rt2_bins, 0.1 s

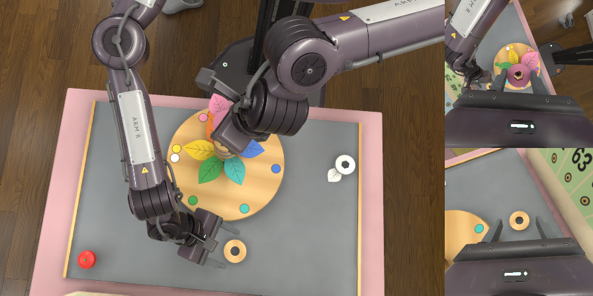R 677 -72 71, 16 66 -73, 97 -24 0, 73. L 464 -109 361, -15 -31 -94, -90 43 0, 49. Base. Camera 676 -86 1044, -24 -3 -97, -15 99 0

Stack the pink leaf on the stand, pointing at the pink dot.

0 128 129 126 128 128 128 87 128 128 127 128 128 128 164 128 128 128
